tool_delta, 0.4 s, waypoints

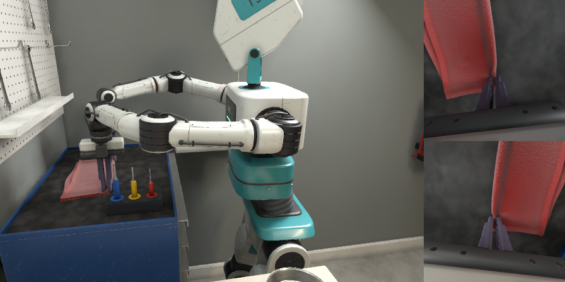R -411 459 1145, -1 100 0, -97 -1 -24, 8. L -347 459 886, -1 100 0, 97 1 24, 7. Base. Camera 477, 0 32 95, 100 -1 0

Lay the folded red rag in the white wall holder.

R500489443480499503492 L499503443520500503493 B500500500
